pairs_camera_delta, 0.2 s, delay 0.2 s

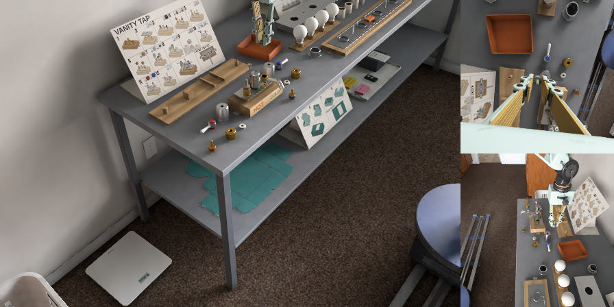R 128 -453 1747, 5 73 68, 75 42 -51, 23. Base. Camera 1842, -5 -72 -69

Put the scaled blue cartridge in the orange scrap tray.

position x=+3 y=-68 z=+71 rotation rx=+0.8 ry=-0.2 rz=+0.2 grip=-5 | base forward=+0 left=+0 turn_left=+0.0
